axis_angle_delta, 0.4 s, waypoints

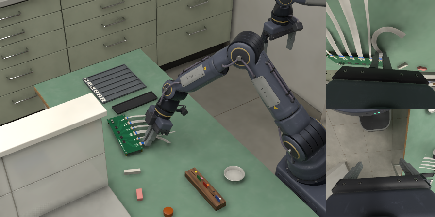R 372 64 284, 0 0 -100, 0 100 0, 110. L 463 539 21, 7 47 -88, -99 16 0, 10. Camera -756 1224 1347, 65 -40 -64, -53 -85 -1

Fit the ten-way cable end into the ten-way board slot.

right position: 0.0 0.2 0.0; rotation: 0.27 -0.93 -0.27 0.1
left position: -0.1 -0.3 0.1; rotation: 0.97 -0.22 0.05 0.7; gripper: 0.8
